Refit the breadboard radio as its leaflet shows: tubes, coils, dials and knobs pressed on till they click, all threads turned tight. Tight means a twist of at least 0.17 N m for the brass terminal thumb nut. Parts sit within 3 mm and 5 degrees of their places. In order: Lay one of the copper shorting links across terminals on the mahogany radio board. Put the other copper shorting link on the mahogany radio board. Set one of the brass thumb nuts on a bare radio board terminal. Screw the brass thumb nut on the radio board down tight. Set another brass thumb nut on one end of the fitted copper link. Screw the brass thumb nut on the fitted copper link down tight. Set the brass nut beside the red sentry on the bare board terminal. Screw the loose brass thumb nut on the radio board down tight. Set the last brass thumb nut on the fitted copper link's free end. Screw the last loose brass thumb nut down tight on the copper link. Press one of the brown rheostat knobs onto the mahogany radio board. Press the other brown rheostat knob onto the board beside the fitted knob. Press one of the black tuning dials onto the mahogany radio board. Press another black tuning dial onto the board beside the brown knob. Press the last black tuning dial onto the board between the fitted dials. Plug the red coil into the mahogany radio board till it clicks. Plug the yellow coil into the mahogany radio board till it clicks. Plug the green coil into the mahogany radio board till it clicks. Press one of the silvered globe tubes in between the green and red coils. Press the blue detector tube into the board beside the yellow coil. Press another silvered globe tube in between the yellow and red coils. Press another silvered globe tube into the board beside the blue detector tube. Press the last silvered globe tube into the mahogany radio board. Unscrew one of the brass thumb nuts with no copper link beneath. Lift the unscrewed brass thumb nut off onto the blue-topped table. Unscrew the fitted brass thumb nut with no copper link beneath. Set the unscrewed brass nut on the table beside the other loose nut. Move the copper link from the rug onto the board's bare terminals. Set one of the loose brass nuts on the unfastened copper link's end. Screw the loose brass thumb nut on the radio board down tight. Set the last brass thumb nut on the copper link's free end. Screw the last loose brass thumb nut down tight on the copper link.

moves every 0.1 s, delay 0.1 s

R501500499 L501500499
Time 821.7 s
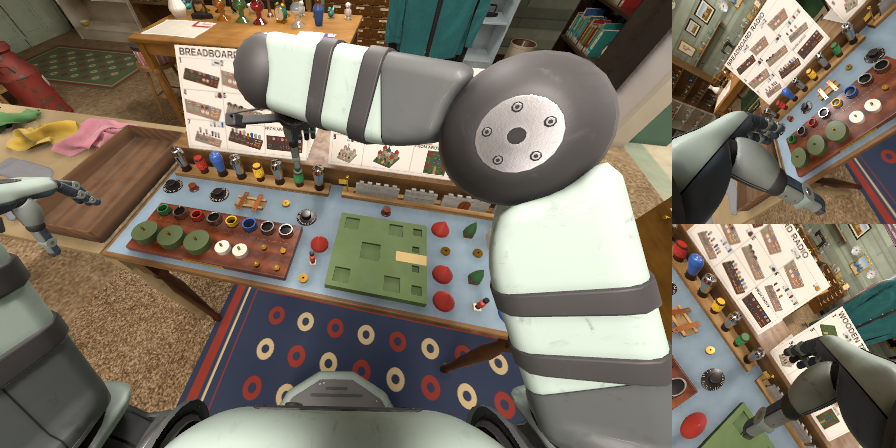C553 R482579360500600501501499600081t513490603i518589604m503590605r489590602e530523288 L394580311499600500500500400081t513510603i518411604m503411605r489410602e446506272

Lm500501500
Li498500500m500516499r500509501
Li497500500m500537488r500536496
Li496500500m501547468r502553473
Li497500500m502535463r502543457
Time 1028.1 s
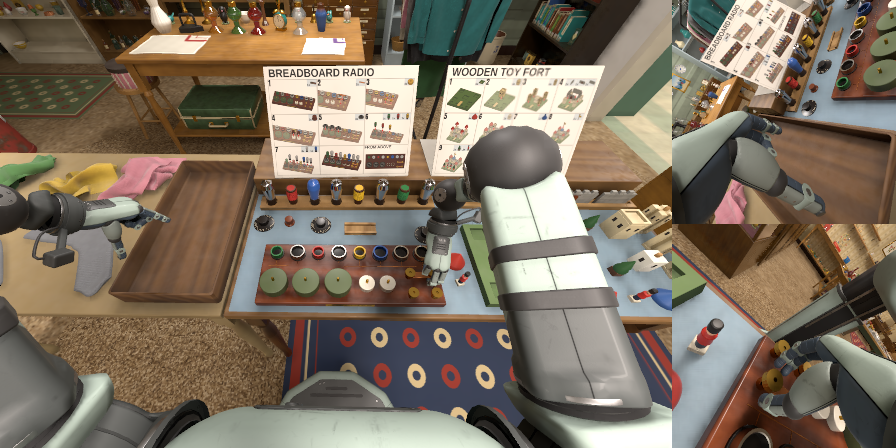C553 R560644322498600501480500402034t512516605i520562605m506562605r491534555e549547307 L405604321499600500449500414061t512511603i513411604m505464562r491466555e428512277

R501501499500502500500t500507500i500494500m500493500
Rt500510500i500491500m500490500
Rt500505500i500495500m500494500
Rt500499500i500495500m500495500
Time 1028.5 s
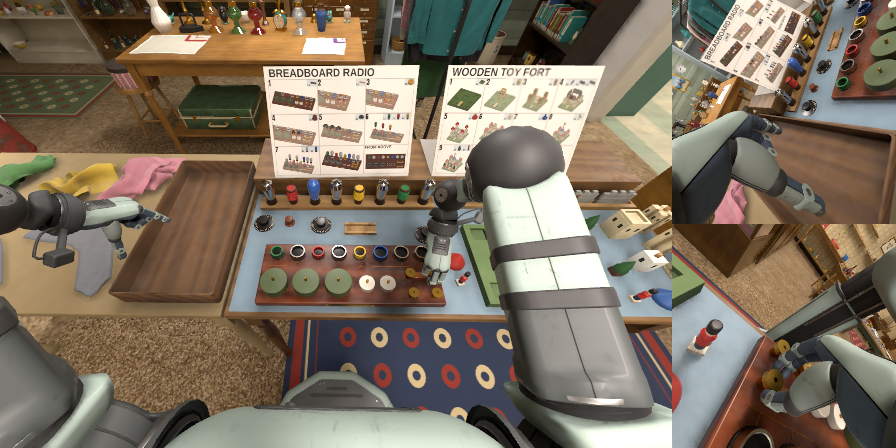C553 R561644322498600501478500402022t512522605i520557605m506556606r491534555e550547307 L405604321499600500449500414061t512511603i513411604m505464562r491466555e428512277

Rt501505499i499498500m499498499
Rt501513496i499495498m499495497r500500498
R501500500500504500500t502520494i499493497m499493496
R501500500500523500500t502519493i499492497m500493496r500500497
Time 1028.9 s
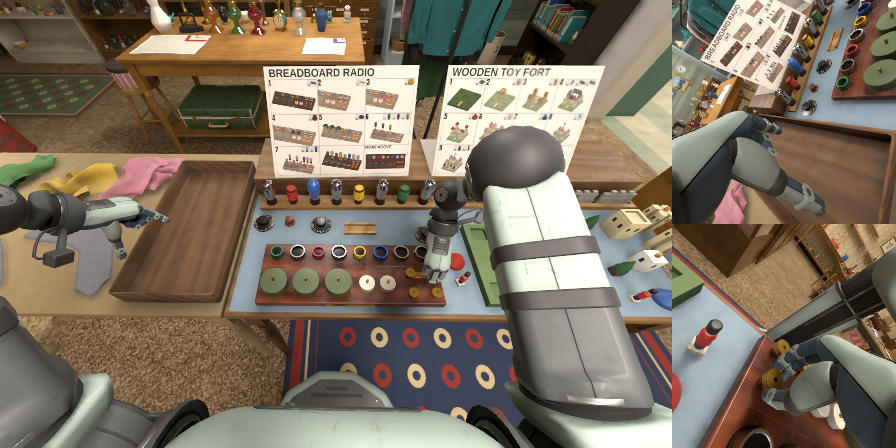C553 R561644323498600501476500403017t512524604i520555605m505552605r491534554e551547307 L405604321500600500449500414061t512511603i513411604m505464562r491466555e428512277

R501500499500542500500t502518494i499491497m500493497
R502500499500552501500i498490497r500500498
R501500499500554501500r500500498
R501500499500555500500t504517494r500500498
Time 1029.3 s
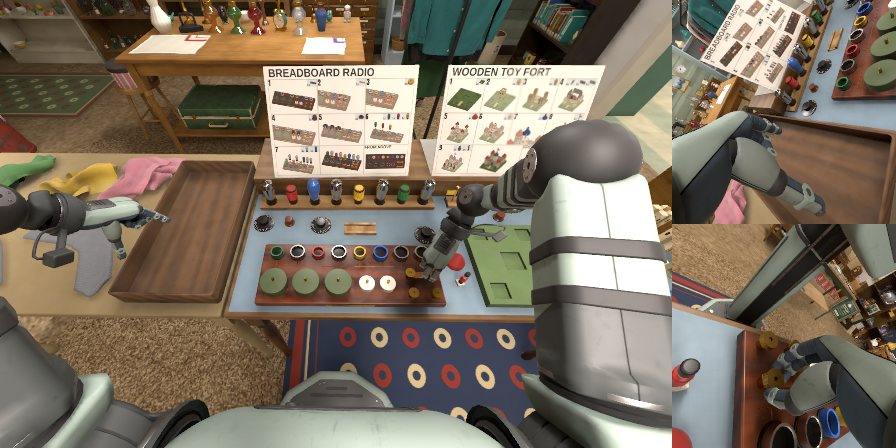C553 R561644323498600501420499440016t510525604i520555605m505552604r491534551e570543303 L405604321499600500449500414061t512511603i513411604m505464562r491466555e428512277

R501500499500554500500
R501500498500554500500t505517494r500501498
R500500498500554500500
R500500498500555500500
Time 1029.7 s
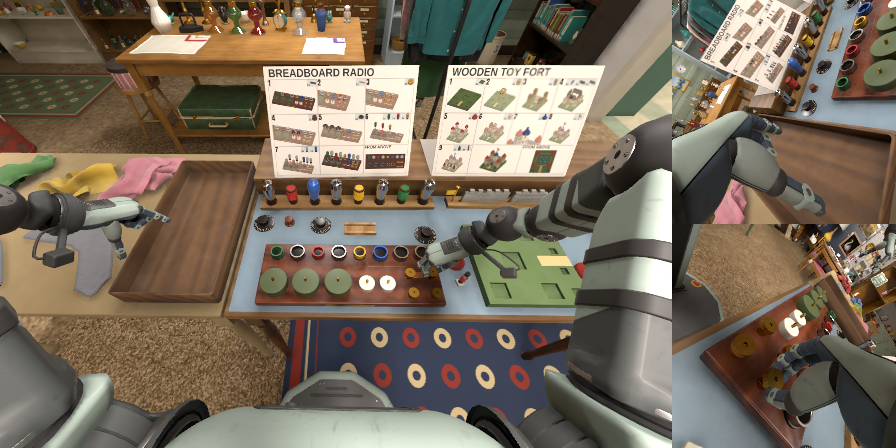C553 R561644323498600501400498504016t511525604i520555605m505552604r491534549e579537298 L405604321499600500449500414061t512511603i513411604m505464562r491466555e428512277

R500500498500555500500r500501498
R500500498500554500500
R500500498500553500500
R500500498500551500500
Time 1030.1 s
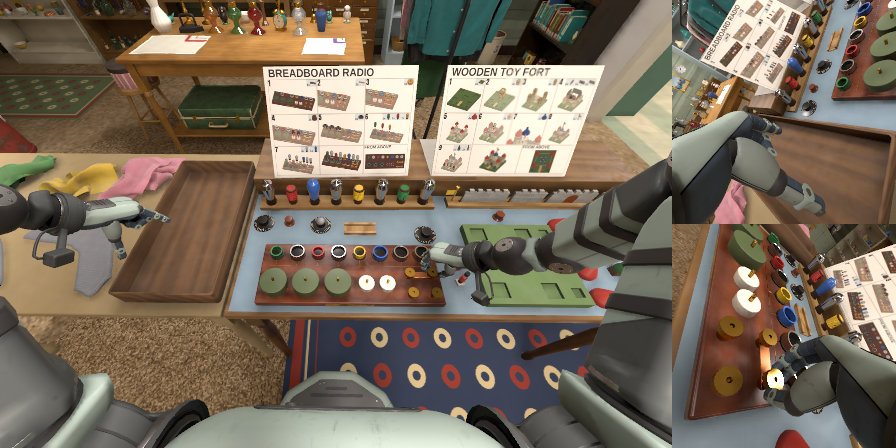C553 R561644323498600501433499574016t511524604i520554605m505551604r491535547e585532292 L405604321499600500449500414061t512511603i513411604m505464562r491466555e428512277

R499500497500548500500e475490504
R499500497500542499500e474491504
R499500498500535499500e473493505
R499500498500531500500
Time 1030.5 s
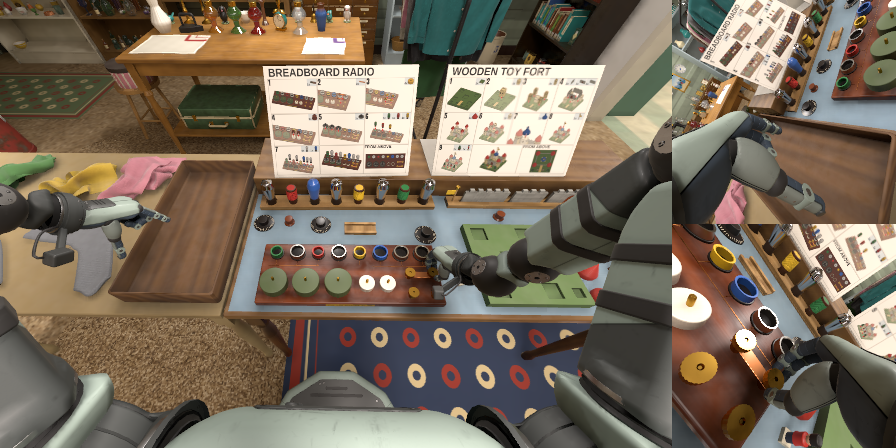C553 R561643322498600500492500600016t511525604i520555605m505552604r491535547e578528292 L405603321499600500449500414061t512511603i513411604m505464562r491466555e428512277

R499500498500530500500
R498500498500531499500e433501510
R498500499500532499500e444505506
R499500499501532499500e460507504
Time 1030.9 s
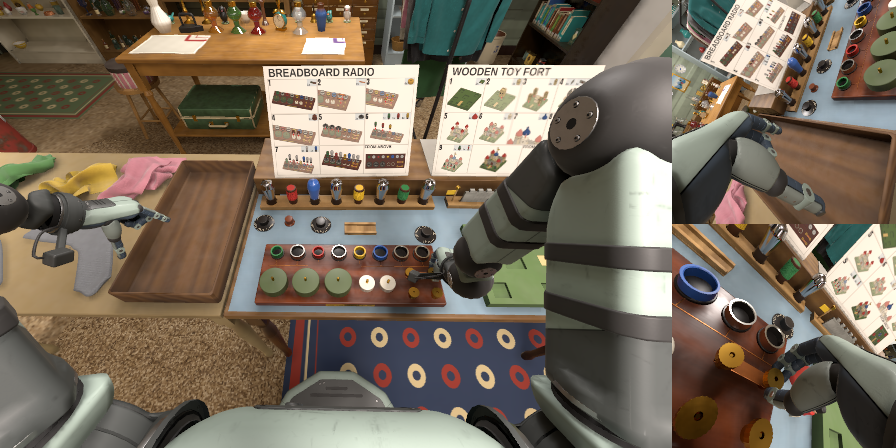C553 R562644322498600500535501594016t511525604i520555605m505552605r491535547e557527296 L405604321499600500449500414061t512511603i513411604m505464562r491466555e428512277

R499500499501538499500t506517495i498489497m500493498r500501500
R499500500500546499500
R498500500500552499500
R498500500500554500500
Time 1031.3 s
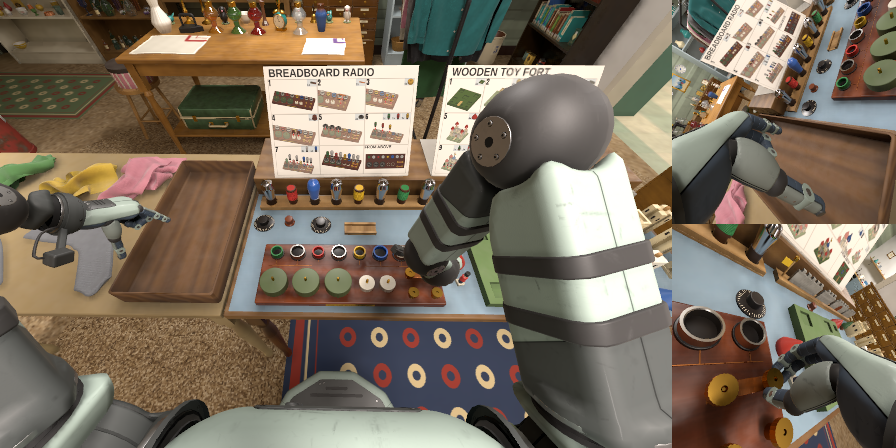C553 R562644322498600500582501558016t512524604i520555605m505551605r491536547e541530297 L405604321499600500449500414061t512511603i513411604m505464562r491466555e428512277

R499501500500555500500
R499501501500555500500
R499500501500555500500
R499500501500554500500
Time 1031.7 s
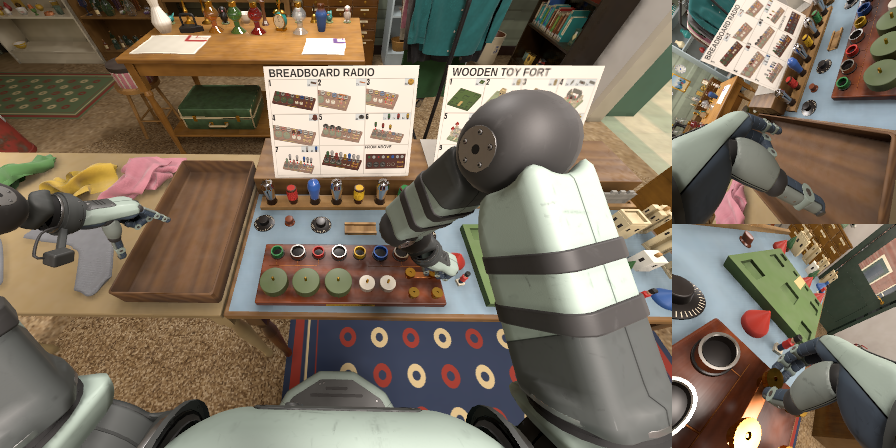C553 R561644322498600501598502482016t513524604i520555605m505551605r491536547e541534300 L405604321500600500449500414061t512511603i513411604m505464562r491466555e428512277

R500501501500554500500
R500501501500554500500
R500500501500555500500t503518494
R501501501500555500500
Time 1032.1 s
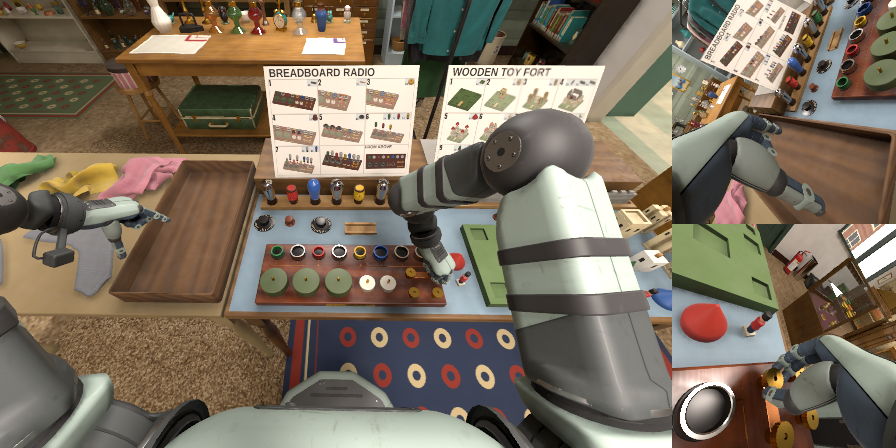C553 R561644322499600501557501418016t513524604i520555605m505551605r491536547e552541305 L405604321500600500449500414061t512511603i513411604m505464562r491466555e428512277

R502501500500541501500
R502500500500519501500
R501500499500505500500
hold
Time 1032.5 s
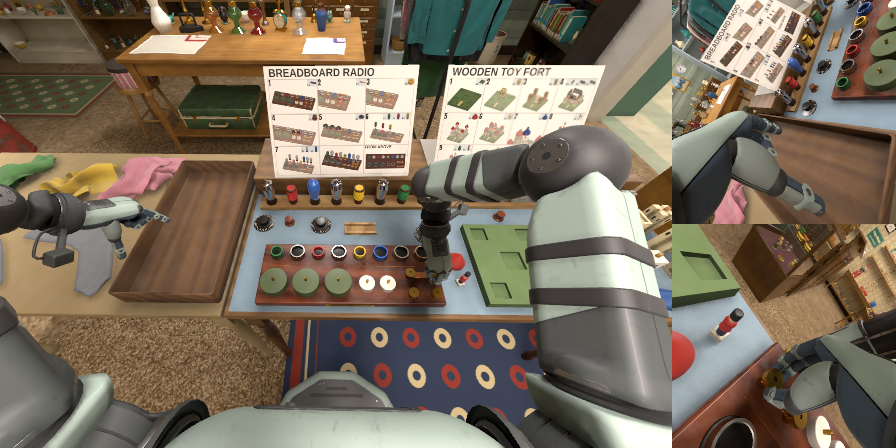C553 R561644323499600501513501401016t512525604i520555605m505551605r491536547e565546306 L405604321500600500449500414061t512511603i513411604m505464562r491466555e428512277

Rt503517495m500494498
Rt501508498i499495499m500497499
R501501499500498500500t499500500i500501500m500501500
R501501499500495500500t500499500
R501501499500491500500i500501500m500501500
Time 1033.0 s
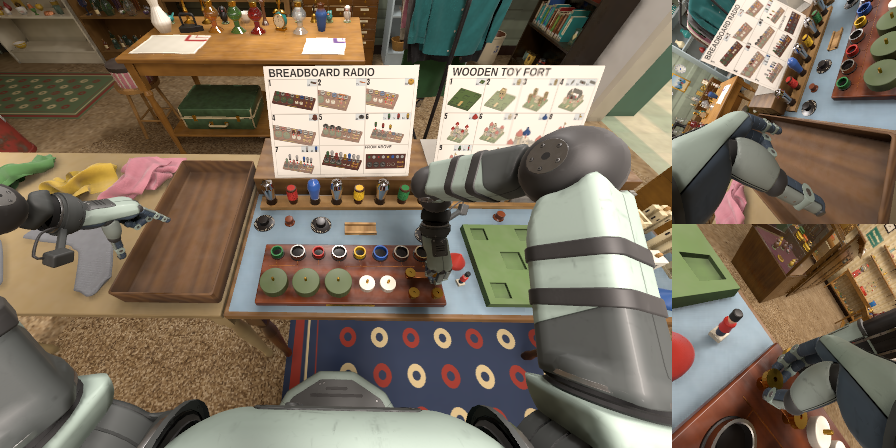C553 R561644322499600501514501401018t511523605i520555606m505552605r491536547e565546306 L405604321500600500449500414061t512511603i513411604m505464562r491466555e428512277

R500501499500479500500i500501500m500501500
R500501499500462500500t500499500i500502500m500502500
R501500499501450500500t500495500i500505500m500506500r500500501
R501500498501447500500t501492500i500506500m500510500r500499504
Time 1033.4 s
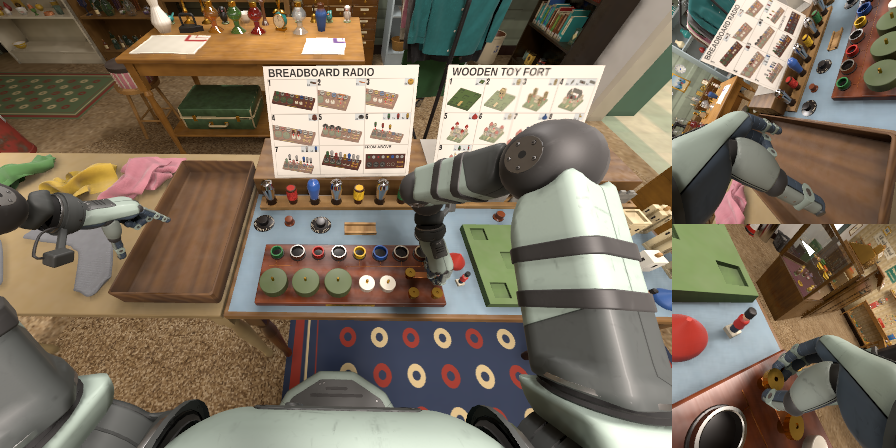C553 R561644322499600501545501411021t512522605i520558606m505554605r491536547e556544306 L405604321499600500449500414061t512511603i513411604m505464562r491466555e428512277

R501500498500447499500t501495500i500504500r500499504
R501501499500447499500i500501500m501504500r500499504
R501501499500447500500m501500500r500499504
R502500499501447500500
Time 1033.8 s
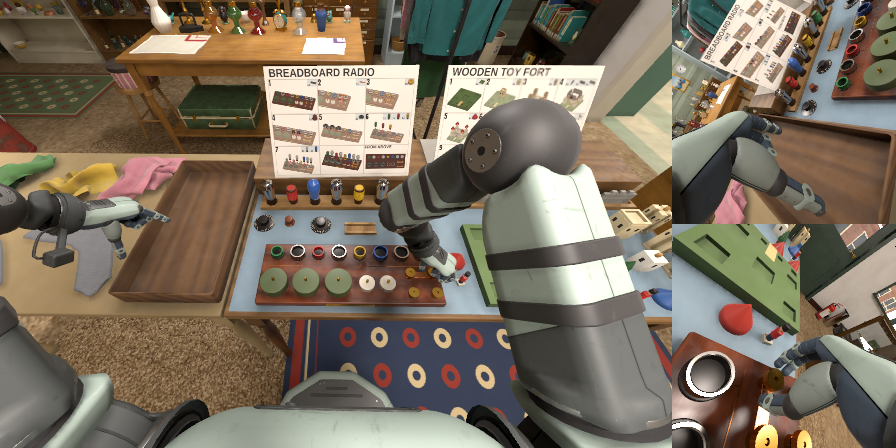C553 R561644322499600500595501468034t512516605i520563606m505563606r491535551e543536301 L405604321500600500449500414061t512511603i513411604m505464562r491466555e428512277

R502500499501447500500t500501500r500499503e494487490
R501501500500447500500e511491497
R501501500500446500500
R501501501501447501500
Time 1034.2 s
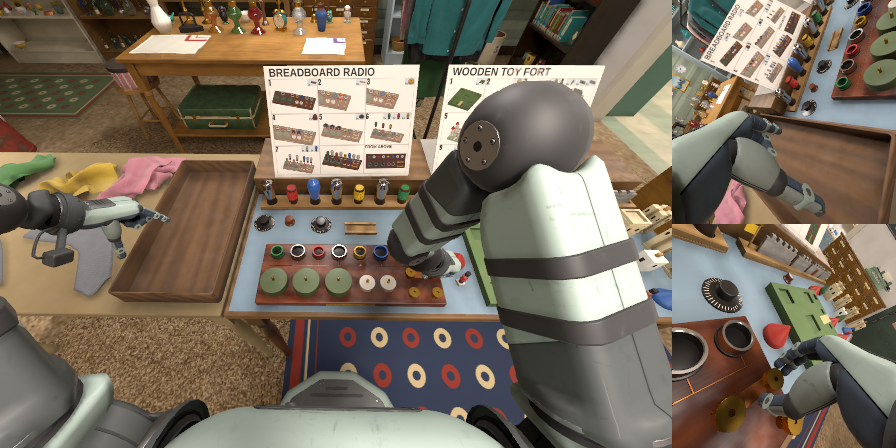C553 R561644322499600500590501544033t512516605i520562606m506563605r491534555e541531298 L405604321500600500449500414061t512511603i513411604m505464562r491466555e429512277

R501501500501453501500e535492498
R501500500501461500500e532491496
R501500500501467500500e530491494
R500500500500468500500e536493493
